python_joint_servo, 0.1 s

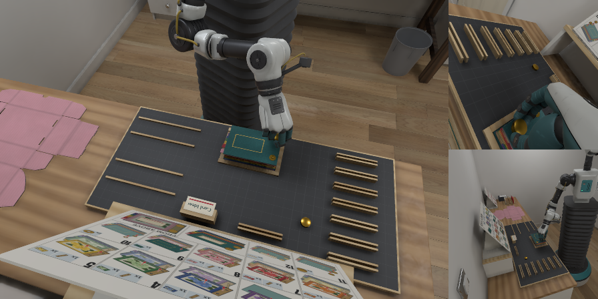R joints -6 21 115 -2 -78 41, 401 -367 78, 1 1 -100, 84 -54 0, 16, tips 15 30 125, 24 60 126, 6 60 125, -10 43 56, -22 42 51. Torso joints 428. Base. Camera 600 -789 725, -37 38 -85, 75 66 -3
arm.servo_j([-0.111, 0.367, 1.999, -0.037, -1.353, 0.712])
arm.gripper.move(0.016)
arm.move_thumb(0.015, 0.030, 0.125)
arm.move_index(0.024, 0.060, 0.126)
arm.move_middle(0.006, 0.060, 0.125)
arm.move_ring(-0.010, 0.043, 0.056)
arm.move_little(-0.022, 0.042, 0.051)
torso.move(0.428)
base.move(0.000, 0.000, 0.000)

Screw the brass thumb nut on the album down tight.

arm.servo_j([0.040, 0.166, 1.852, -0.410, -1.589, 1.061])
arm.gripper.move(0.001)
arm.move_thumb(0.018, 0.050, 0.118)
arm.move_index(0.022, 0.050, 0.122)
arm.move_middle(0.005, 0.051, 0.122)
arm.move_little(-0.021, 0.042, 0.051)
